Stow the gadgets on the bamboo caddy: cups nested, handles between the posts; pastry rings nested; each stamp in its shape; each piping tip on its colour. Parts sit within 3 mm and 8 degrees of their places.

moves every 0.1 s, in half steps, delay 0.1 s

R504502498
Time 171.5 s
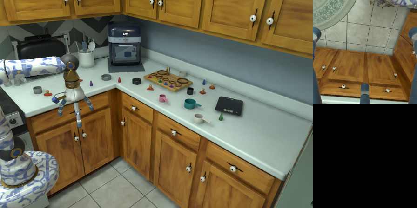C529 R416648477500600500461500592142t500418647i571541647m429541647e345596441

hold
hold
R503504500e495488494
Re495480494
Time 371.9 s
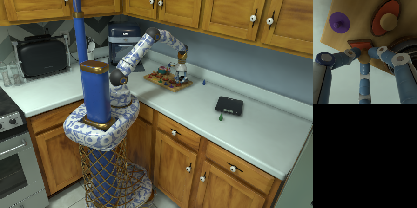C529 R554684663497600501571502571015t500484646i513507647m486508646e500586615

hold
Rt500497499i502501500m498501500
hold
Rt500497499i502502500m497501500
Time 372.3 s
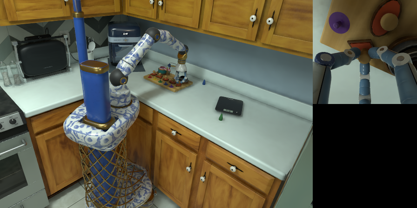C529 R554684663497600501571502571018t500482646i514508647m485508646e500586615

Rt500496499i502502499m498502499
Rt500495501i502502500m498502500
Rt500494502i503501500m497502500
Ri503502500m496502501
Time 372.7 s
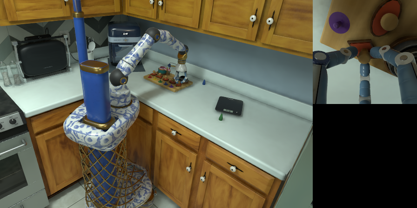C529 R554684663497600501571502571025t500477646i516510646m483510646e500586615

Ri503502500
Rt500499500i503502500m496502500
Ri504502500
hold
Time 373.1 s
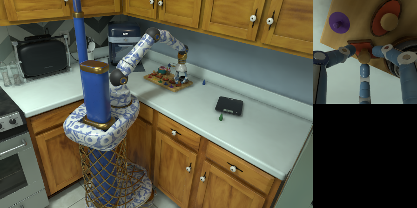C529 R554684663497600501571502571033t500474647i520512646m479512646e500586615

hold
R500488500t500501500m500500501
R494474501m501500500
R480466503500496500500
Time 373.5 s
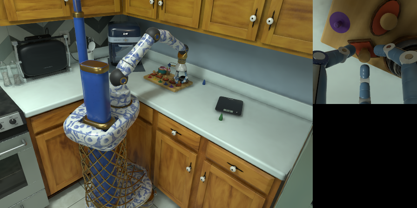C529 R554683663497600501571502571036t500474647i522513646m477513647e499586615

R464466506500494500500
R436476510500490500500
R411488514500486500500
R395498518498482499500
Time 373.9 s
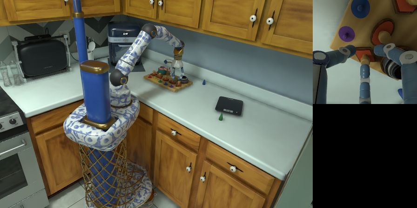C529 R544677665497600501567501575035t500475647i522513646m478513646e494581613

R391502520498482499500
R390504518500482500500
R391504517500482500500
R391506517500482500500
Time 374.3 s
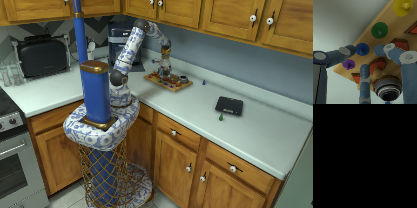C529 R522677669499600501556500583035t500475647i522513646m478513646e482573611

R391506520500482500500
R390506518499480502500
R391506517499482502500
R391506520500482500500
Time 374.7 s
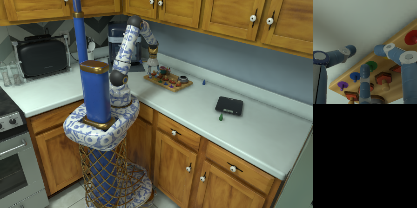C529 R498679673499600500544500590035t500475647i522513646m478513646e473569611

R391504520500482500500
R391504517500482500500
R391506517500482500500
R390506518499482502500
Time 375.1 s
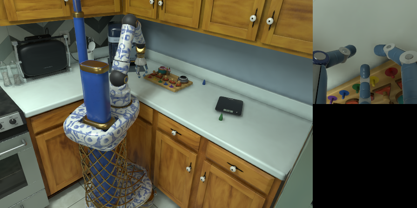C529 R476680676500600500533500594035t500475647i522513646m478513646e465568611

R391506520499480502500
R391504520500480500500
R393504518502482501500
R399506515500484500500
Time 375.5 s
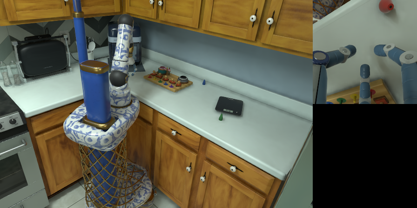C529 R452681680500600500519500598035t500475647i522513646m478513646e458569615

R412506515500486500500
R436502513502490501500
R460502508502492501500
R482500501
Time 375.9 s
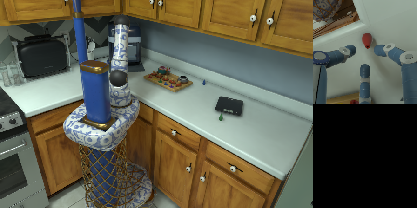C529 R436682683501600500511500599035t500475647i522513646m478513646e453571619

R494500501
hold
hold
R498508499
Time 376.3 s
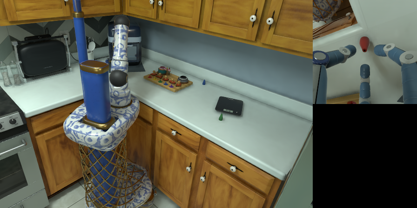C529 R435682683500600500509500600035t500475647i522513646m478513646e452571620

R498520499
R498538499
R500550500
R500542500
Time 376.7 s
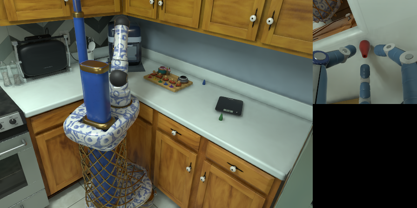C529 R434688683500600500509500600035t500475647i522513646m478513646e452572622

R500528500
R500514500
hold
hold
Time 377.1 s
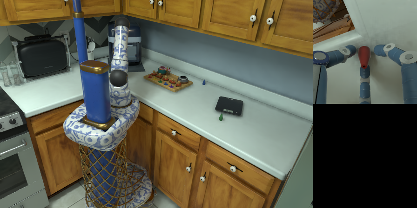C529 R434693683500600500509500600035t500475647i522513646m478513646e452575626

hold
Rt500505500i496498500m504497500
hold
Rt500505500
Rt500505500i496498500m504498500
Rt500505500m504498500
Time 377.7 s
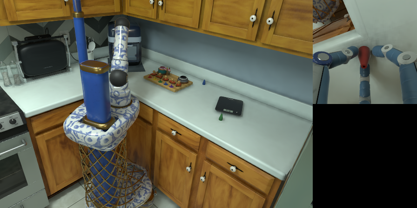C529 R434693683500600500509500600026t500480647i519511646m482510646e452575626

Rt500505500i496498500m504498500
Rt500505500i496498500m504498500
Rt500501500i496498500m500499500
Ri496498500
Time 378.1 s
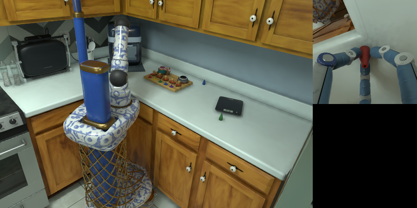C529 R434693683500600500509500600018t500485647i515509646m485509647e452575625

Ri496497500m499500499
Rt500505498i498498499m506497498
Rt500509496i495497496m510495495
Ri494497496
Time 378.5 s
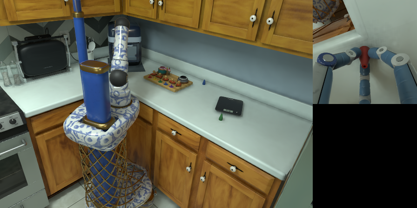C529 R434693683500600500509500600016t500485647i513507647m484509647e452575625

Rt500507497m508494496
hold
hold
R501488498
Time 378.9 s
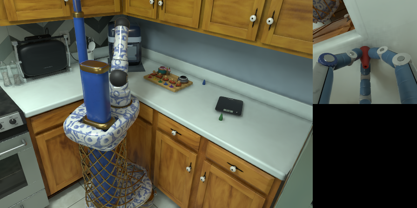C529 R434693683500600500509500600014t500487646i513508646m486509646e452575626

R504472501
R519458504
R538452508
R562454513
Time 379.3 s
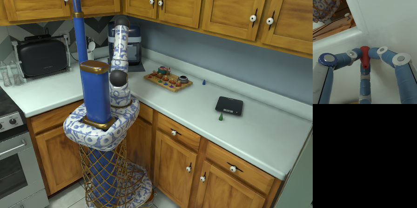C529 R436688684500600500509500600014t500487646i513508646m486509646e452573623

R579460518
R593476521
R604490524501500498500
R610498526
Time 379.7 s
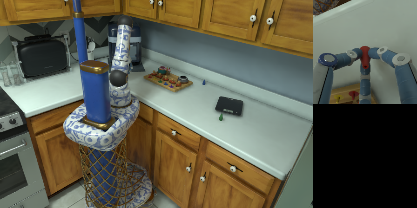C529 R451680687500600500509500600014t500487646i513508646m486509646e458571620

R611498524
R611496524
R608498525503500500500
R599498521
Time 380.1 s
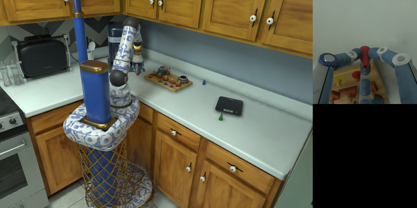C529 R474680693500600501509499600014t500487646i513508646m486509646e467574622

R586498518t500507497i492496496m508493496e540520510
R559498514e531516508
R540500510t500506497i493497496m507493496
R524500505
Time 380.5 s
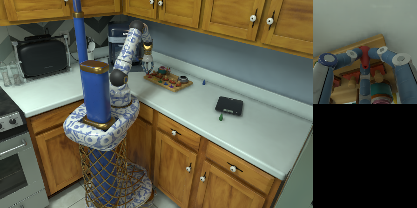C529 R492680696500600502509498600014t500487646i513508646m486509646e476579624

R515500503501500498500m508494496
hold
R504500501
hold
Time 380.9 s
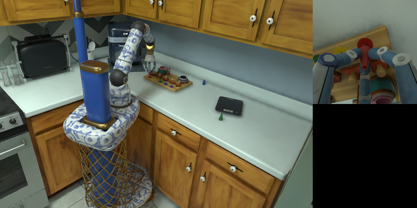C529 R496680697501600502509498600014t500486646i512508645m486509646e477580625

hold
hold
R497502500500500493500
R496506502499500487500
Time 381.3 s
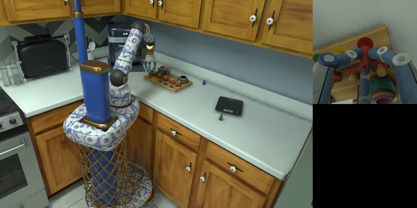C529 R496680697501600502509498600014t500486646i512508645m486509646e477580625

R496506502498500489500
R499504502
R502504501
R500506500
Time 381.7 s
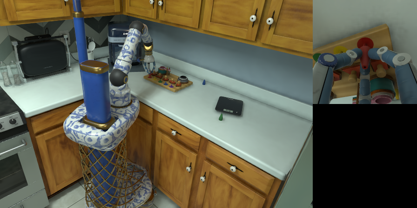C529 R496681698507600502509498600014t500486646i512508645m486509646e475580626

R500508500
R500510500
R500516500
R500522500
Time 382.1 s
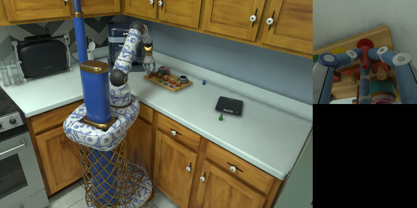C529 R496683698507600502509498600014t500486646i512508645m486509646e475580627

R500520500
R500512500
hold
hold
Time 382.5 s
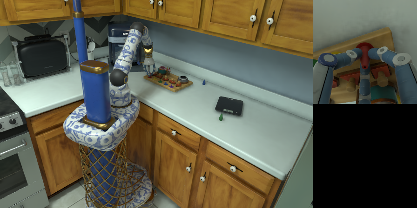C529 R496687698507600501509498600014t500486646i512508645m486509646e475582628

R500500497i494497498m509494496
hold
R500500500
Rt500497500i503501500m497501500
hold
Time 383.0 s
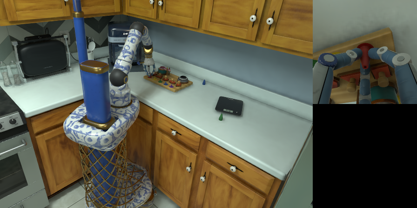C529 R496687698507600502509498600014t500487646i513508646m486509647e475582628

Rt500497500i502502500
Rt500497499i502502499m498502499
Rt500497499i502502499m498502499
Rt500497499i503501499m497502499
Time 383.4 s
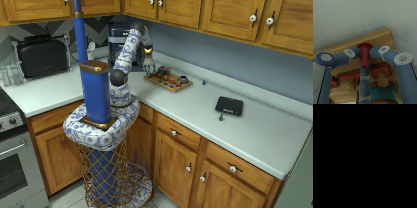C529 R496687698507600502509498600020t500483646i515509646m483510646e475582628

Rt500495501i504502501m496502501
Rt500494501i505502501m495502501
Rt500494501i505503502
Ri504502501
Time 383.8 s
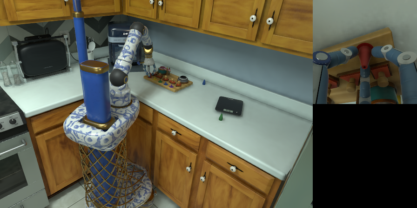C529 R496687698507600502509498600030t500478646i519511646m479512646e475582628

hold
hold
hold
R501486498t500501500i499499500m501499500
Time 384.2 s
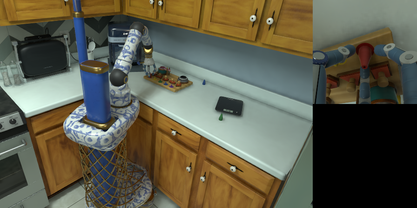C529 R496687698507600502509498600037t500474647i523513647m477513647e475582628

R502472497
R511454485
R523448472499498502500
R541458451499494502500
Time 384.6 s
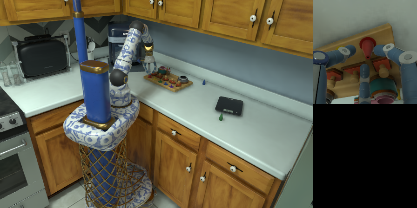C529 R497680696507600502509498600034t500475647i522512647m478512647e475579626

R556478434497492500500
R564494423497492500500
R569500416497492500500
R572504412497492500500
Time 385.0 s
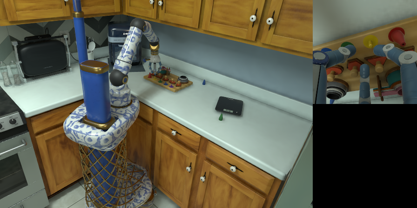C529 R509676682507600501503498600034t500475647i522512647m478512647e477574616

R573504410496490502500
R572504412496490502500
R572504412496492499500
R572504412496492499500
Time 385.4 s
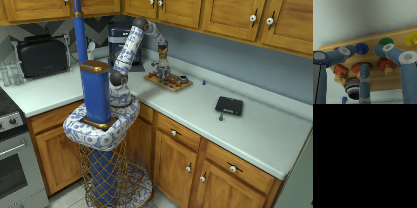C529 R524677663506600500496500600034t500475647i522512647m478512647e481571607

R571504413497490500500
R572504412497490500500
R572502412497492500500
R572502412497492500500
